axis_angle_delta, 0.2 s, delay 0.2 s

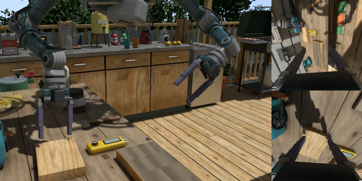R 221 -327 60, 24 -10 -97, -18 97 -15, 80. L 318 88 168, -3 -79 -61, -1 61 -79, 80. Camera 1005 -446 431, -85 43 -29, 45 89 1

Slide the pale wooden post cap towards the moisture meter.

right position: 0.1 -0.3 -0.7; rotation: -0.14 0.11 0.98 15.8
left position: 0.0 0.0 0.0
